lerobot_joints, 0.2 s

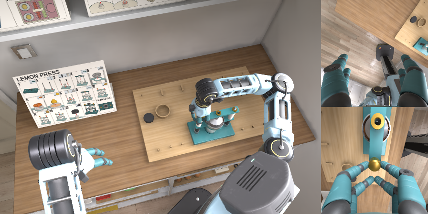R joints 86 63 -73 125 -83 102 88, 382 -220 1090, 0 0 -100, -91 42 0, 20, tips 18 -18 131, 19 19 131, -19 7 127, -19 -8 128. L joints 160 35 -129 74 -42 115 -60, 412 261 1386, 0 0 -100, 0 -100 0, 112, tips 19 66 131, 19 -66 131, -19 -66 131, -19 66 131. Torso joints 757. Base. Camera 173 210 2047, 33 -32 -89, -69 -72 0
{"right_j1.pos": 86.1, "right_j2.pos": 63.3, "right_j3.pos": -72.6, "right_j4.pos": 125.4, "right_j5.pos": -83.3, "right_j6.pos": 102.4, "right_j7.pos": 87.5, "right_grip.pos": 18, "right_thumb_x.pos": 18.3, "right_thumb_y.pos": -17.9, "right_thumb_z.pos": 131.3, "right_index_x.pos": 18.6, "right_index_y.pos": 18.7, "right_index_z.pos": 131.3, "right_middle_x.pos": -18.6, "right_middle_y.pos": 6.7, "right_middle_z.pos": 127.3, "right_ring_x.pos": -18.6, "right_ring_y.pos": -8.0, "right_ring_z.pos": 127.5, "left_j1.pos": 160.1, "left_j2.pos": 35.5, "left_j3.pos": -128.5, "left_j4.pos": 73.7, "left_j5.pos": -42.0, "left_j6.pos": 114.8, "left_j7.pos": -60.3, "left_grip.pos": 100, "left_thumb_x.pos": 18.6, "left_thumb_y.pos": 66.1, "left_thumb_z.pos": 131.1, "left_index_x.pos": 18.6, "left_index_y.pos": -66.1, "left_index_z.pos": 131.0, "left_middle_x.pos": -18.6, "left_middle_y.pos": -66.1, "left_middle_z.pos": 131.0, "left_ring_x.pos": -18.6, "left_ring_y.pos": 66.1, "left_ring_z.pos": 131.0, "t1.pos": 756.5, "forward.pos": 0.0, "left.pos": 0.0, "turn_left.pos": 0.0}

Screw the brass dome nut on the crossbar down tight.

{"right_j1.pos": 86.1, "right_j2.pos": 63.9, "right_j3.pos": -72.9, "right_j4.pos": 123.6, "right_j5.pos": -84.0, "right_j6.pos": 102.3, "right_j7.pos": 125.5, "right_grip.pos": 5, "right_thumb_x.pos": 18.3, "right_thumb_y.pos": -11.8, "right_thumb_z.pos": 129.3, "right_index_x.pos": 18.6, "right_index_y.pos": 9.7, "right_index_z.pos": 128.8, "right_middle_x.pos": -18.6, "right_middle_y.pos": 11.3, "right_middle_z.pos": 129.3, "right_ring_x.pos": -18.6, "right_ring_y.pos": -12.6, "right_ring_z.pos": 129.5, "left_j1.pos": 160.1, "left_j2.pos": 35.5, "left_j3.pos": -128.5, "left_j4.pos": 73.8, "left_j5.pos": -42.0, "left_j6.pos": 114.8, "left_j7.pos": -60.3, "left_grip.pos": 100, "left_thumb_x.pos": 18.6, "left_thumb_y.pos": 66.1, "left_thumb_z.pos": 131.1, "left_index_x.pos": 18.6, "left_index_y.pos": -66.1, "left_index_z.pos": 131.0, "left_middle_x.pos": -18.6, "left_middle_y.pos": -66.1, "left_middle_z.pos": 131.0, "left_ring_x.pos": -18.6, "left_ring_y.pos": 66.1, "left_ring_z.pos": 131.0, "t1.pos": 756.5, "forward.pos": 0.0, "left.pos": 0.0, "turn_left.pos": 0.0}
